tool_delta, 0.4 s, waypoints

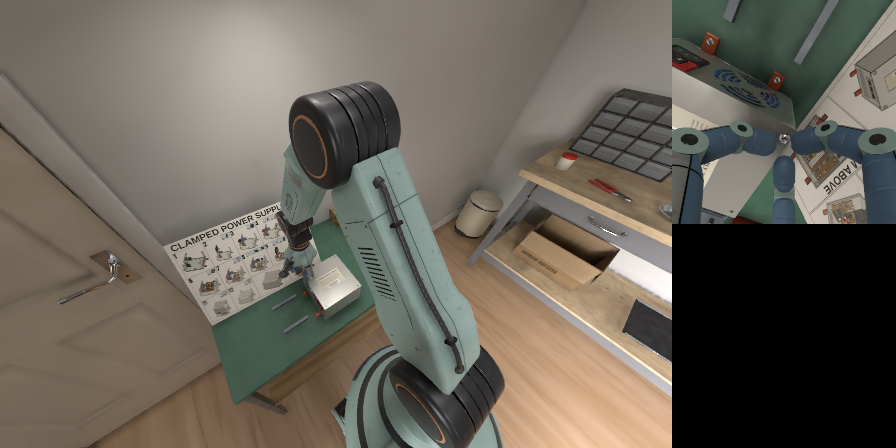R -107 667 404, 0 100 -1, -56 1 83, 15, tips 0 -15 132, 13 8 133, -13 8 133. Base. Camera 769, 0 73 68, 100 0 0

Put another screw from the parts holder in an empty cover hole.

R356451494501500500501t500500500i500500500m500500500
